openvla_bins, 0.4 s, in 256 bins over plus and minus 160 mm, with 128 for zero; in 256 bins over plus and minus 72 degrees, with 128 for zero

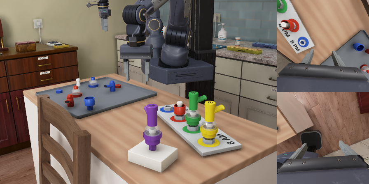R -211 -397 1890, 3 95 30, -25 -29 93, 110. L -4 -53 1107, 3 95 30, -98 -3 19, 62. Base. Camera 421, -3 -95 -30

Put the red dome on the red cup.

128 128 128 128 128 128 255 70 118 172 128 110 122 143 128 128 128
